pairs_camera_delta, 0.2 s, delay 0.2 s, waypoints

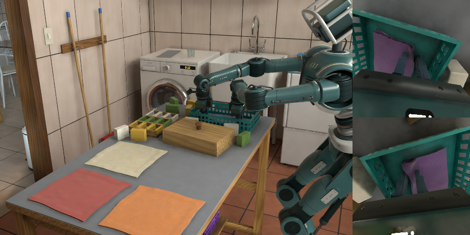R 149 -1 1879, 13 82 56, 43 -55 71, 21. L 314 27 1802, 13 82 56, -42 55 -72, 24. Base. Camera 693, -1 -94 -35

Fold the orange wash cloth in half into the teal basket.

R: position x=+0 y=-3 z=-2 rotation rx=+0.3 ry=-0.2 rz=+0.4 grip=+5 | L: position x=-1 y=-4 z=-2 rotation rx=-0.8 ry=-0.2 rz=+0.5 grip=+2 | base forward=+0 left=+0 turn_left=+0.0
